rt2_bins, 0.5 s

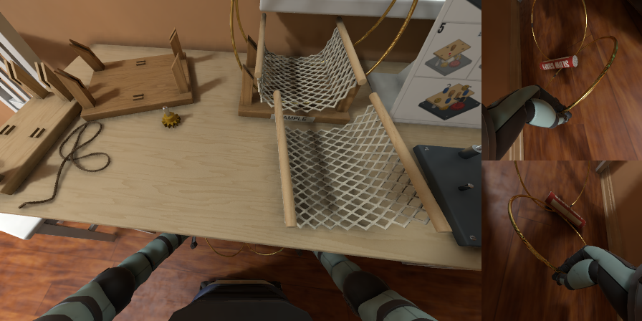R 414 -262 156, -26 -35 -90, 68 59 -43, 0, tips 11 42 102, 17 39 104, 4 40 105. L 454 192 194, -7 45 -89, -48 77 43, 0, tips 10 -42 103, 18 -41 105, 3 -43 105. Base. Head 0 32. Camera 324 0 1064, 49 0 -87, 0 -100 0

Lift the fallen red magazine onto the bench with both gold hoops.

0 128 128 128 128 128 128 255 128 128 128 128 128 128 128 128 128 128 127 128 128 128 128 255 128 128 128 128 128 128 128 128 128 128 128 128 128 128
